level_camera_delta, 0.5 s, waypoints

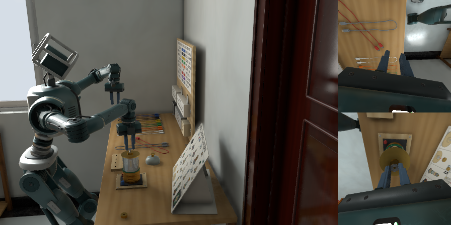R -195 619 1501, 0 100 0, 93 0 37, 21. L -335 524 1988, 0 100 0, -99 0 14, 27. Base. Camera 805, 0 29 96, 100 1 0

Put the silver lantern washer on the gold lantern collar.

R500512500500500500492 L500500500 B500500500
